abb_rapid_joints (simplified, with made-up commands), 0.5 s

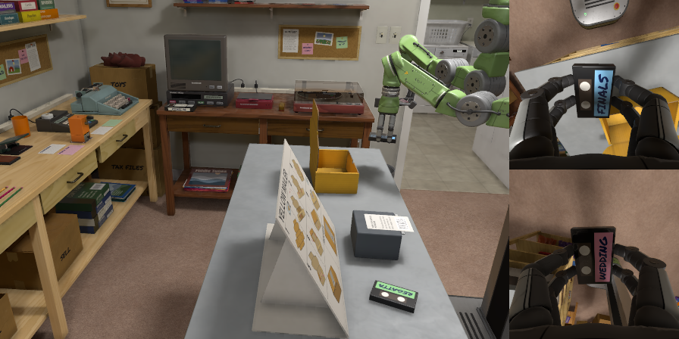R joints 66 6 77 25 52 -137 151, 281 -648 1021, 0 -1 -100, -97 -26 0, 52, tips 19 -34 146, 18 34 146, -18 34 147, -18 -34 146. L joints -41 -1 75 40 62 -150 0, 428 -109 1020, 0 0 -100, 22 98 0, 52, tips 19 33 146, 18 -35 146, -18 -35 146, -18 34 146. Torso joints 780. Base. Camera 710 1405 1522, 12 -91 -40, -99 -13 1
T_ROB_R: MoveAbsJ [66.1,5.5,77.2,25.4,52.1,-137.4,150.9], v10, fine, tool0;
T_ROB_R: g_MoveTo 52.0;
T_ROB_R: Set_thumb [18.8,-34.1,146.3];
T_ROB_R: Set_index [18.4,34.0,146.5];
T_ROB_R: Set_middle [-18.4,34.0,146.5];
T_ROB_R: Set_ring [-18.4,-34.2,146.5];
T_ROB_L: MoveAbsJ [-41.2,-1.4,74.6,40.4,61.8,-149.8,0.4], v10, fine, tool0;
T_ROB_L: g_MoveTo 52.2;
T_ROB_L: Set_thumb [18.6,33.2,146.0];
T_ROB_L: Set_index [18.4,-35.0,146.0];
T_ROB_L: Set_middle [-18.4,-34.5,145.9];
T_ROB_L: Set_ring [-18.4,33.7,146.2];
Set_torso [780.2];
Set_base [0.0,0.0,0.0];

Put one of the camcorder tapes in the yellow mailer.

T_ROB_R: MoveAbsJ [59.8,-3.4,82.4,31.5,55.9,-142.4,133.0], v150, fine, tool0;
T_ROB_R: g_MoveTo 37.3;
T_ROB_R: Set_thumb [18.8,-16.5,141.6];
T_ROB_R: Set_index [18.4,8.0,139.6];
T_ROB_R: Set_middle [-18.4,8.1,139.7];
T_ROB_R: Set_ring [-18.4,-8.9,139.7];
T_ROB_L: MoveAbsJ [-33.9,5.6,70.4,35.0,57.1,-143.9,-6.1], v150, fine, tool0;
T_ROB_L: g_MoveTo 37.5;
T_ROB_L: Set_thumb [18.6,16.2,141.5];
T_ROB_L: Set_index [18.4,-9.6,139.4];
T_ROB_L: Set_middle [-18.4,-10.4,140.2];
T_ROB_L: Set_ring [-18.4,9.1,139.6];
Set_torso [777.7];
Set_base [0.0,-0.2,0.0];
